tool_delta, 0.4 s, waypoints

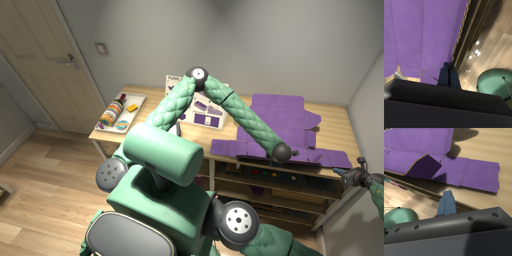R 666 1009 586, -23 66 72, 95 0 31, 0. L 358 992 662, 9 89 46, -16 47 -87, 3. Base. Camera 1902, -5 74 68, 100 7 0

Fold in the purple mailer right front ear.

R472509541495506505501 L500493488500500500497 B500500500
